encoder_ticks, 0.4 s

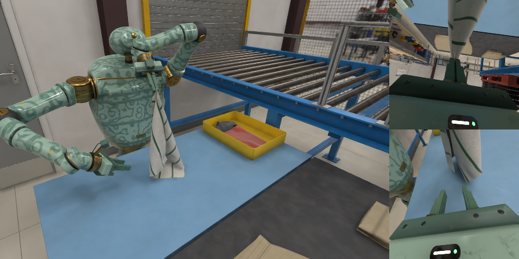R joints 90 69 -100 106 -54 64 -107, 427 -201 105, -11 84 -53, 99 13 -1, 38. L joints 153 12 -94 121 -120 94 -105, 408 -32 391, 76 -14 -64, 19 98 0, 2. Torso joints 263. Base. Camera 1167 -438 655, -69 56 -46, 62 79 3
3067,2838,913,3257,1437,2774,828,38,3790,2187,983,3429,679,3114,849,2,263,0,0,2048

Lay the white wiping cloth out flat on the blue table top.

3061,2827,912,3262,1433,2765,831,38,3786,2197,993,3446,679,3102,844,0,263,0,0,2048
